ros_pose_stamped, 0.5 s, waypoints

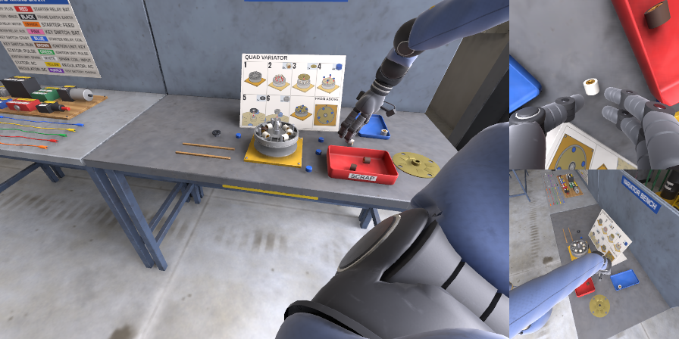R 422 -844 43, 25 10 -96, 2 99 11, 27, tips 0 -26 176, 15 25 178, -15 24 178. Base. Head -43 39. Camera 114 -67 484, 57 -53 -63, -68 -73 0
pose: {position: {x: 0.4221, y: -0.8444, z: 0.0433}, orientation: {x: 0.016, y: 0.991, z: 0.054, w: 0.123}}
gripper: {position: 0.0273}
thumb: {thumb_x: 0.0000, thumb_y: -0.0256, thumb_z: 0.1763}
index: {index_x: 0.0152, index_y: 0.0246, index_z: 0.1783}
middle: {middle_x: -0.0152, middle_y: 0.0238, middle_z: 0.1779}
base: {forward: 0.0000, left: 0.0000, turn_left: 0.000}
head: {pan: -0.748, tilt: 0.678}

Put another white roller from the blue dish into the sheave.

pose: {position: {x: 0.4137, y: -0.8479, z: 0.0300}, orientation: {x: 0.055, y: 0.989, z: 0.051, w: 0.124}}
gripper: {position: 0.0271}
thumb: {thumb_x: 0.0000, thumb_y: -0.0255, thumb_z: 0.1770}
index: {index_x: 0.0152, index_y: 0.0247, index_z: 0.1787}
middle: {middle_x: -0.0152, middle_y: 0.0235, middle_z: 0.1780}
